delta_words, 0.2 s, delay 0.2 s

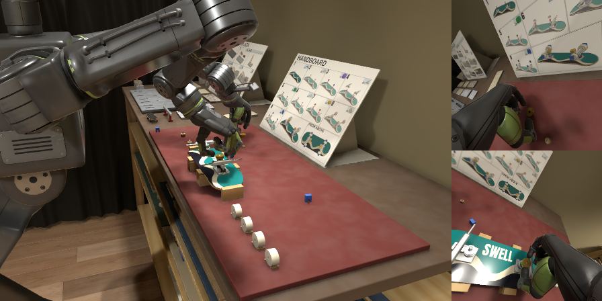R -18 346 840, 0 100 0, 100 0 5, 11, tips 17 28 106, 18 65 107, 6 45 70, -10 40 61, -22 40 55. L 50 391 1188, 0 100 -1, -49 0 -87, 16, tips 17 -25 106, 17 -69 108, 6 -43 74, -10 -40 66, -21 -39 60. Base. Camera 425, 0 36 93, 100 1 0

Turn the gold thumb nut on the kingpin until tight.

R right 2 ccw 49 tipleft 1 close 1t500500500i499501501m500499503r500500503l501500503 L near 1 tipaway 0 close 1t500500500i500500500m500500499l500500500 B500500500
